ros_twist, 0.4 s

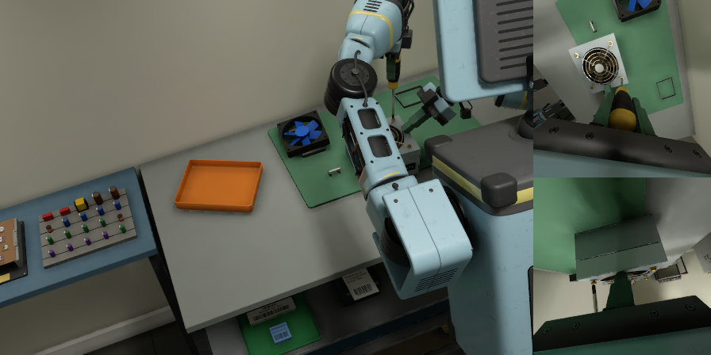R 553 21 113, 3 80 -60, -100 3 0, 0. L 610 42 270, 0 -1 -100, 85 -53 0, 31. Base. Camera -572 575 1235, 69 -10 -71, -26 -96 -13

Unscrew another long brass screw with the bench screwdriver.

right_twist: {linear: {x: 0.000, y: 0.000, z: 0.000}, angular: {x: 0.00, y: 0.00, z: 0.00}}
right_gripper: {position: 0.000}
left_twist: {linear: {x: 0.006, y: -0.006, z: 0.000}, angular: {x: 0.00, y: -0.01, z: -2.13}}
left_gripper: {position: 0.000}
cmd_vel: {linear: {x: 0.000, y: 0.000}, angular: {z: 0.000}}
